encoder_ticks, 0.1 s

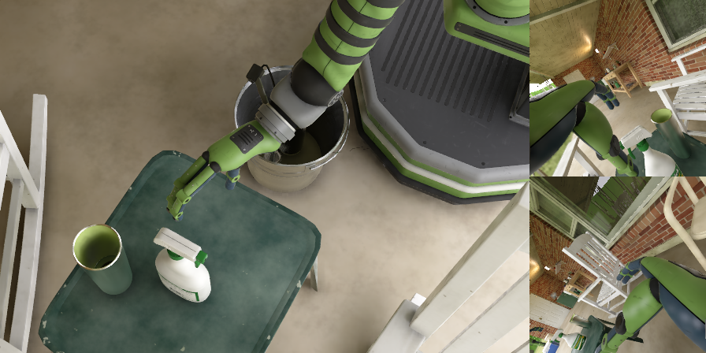R joints 11 56 5 105 98 55 -80, 626 -2 736, -22 97 -14, 98 21 -6, 118, tips 15 -28 141, 23 110 144, 6 110 144. L joints 29 17 -33 124 8 -45 -4, 382 790 773, 22 47 -85, -36 -77 -52, 110, tips 15 22 143, 23 -103 144, 6 -104 144. Torso joints 286. Camera 161 1153 1834, 13 -37 -92, -92 -40 3
2171,2682,2103,3240,3161,2671,1136,118,15,-28,141,23,110,144,6,110,144,2373,2246,1668,3461,2137,1537,2002,110,15,22,143,23,-103,144,6,-104,144,286

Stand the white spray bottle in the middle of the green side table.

2171,2682,2102,3240,3161,2671,1135,118,15,-28,141,23,110,144,6,110,144,2371,2209,1662,3481,2118,1540,1994,110,15,22,143,23,-103,144,6,-104,144,286
